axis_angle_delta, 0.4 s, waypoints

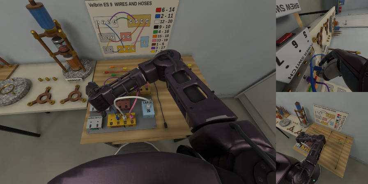R 440 175 68, 70 -19 -69, 26 97 0, 5, tips 12 28 104, 16 53 106, 5 38 53, -9 36 47, -18 35 43. Base. Head -5 57. Camera 120 -6 517, 54 -4 -84, -8 -100 0

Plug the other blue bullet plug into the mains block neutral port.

position: 0.3 0.0 1.7; gripper: 0.0; thumb: 0.0 0.2 0.0; index: -0.2 -0.9 0.0; middle: 0.0 -0.1 1.0; ring: 0.0 -0.2 0.8; little: 0.1 -0.3 0.8
base: 0.0 0.0 0.0
head: -0.1 0.0
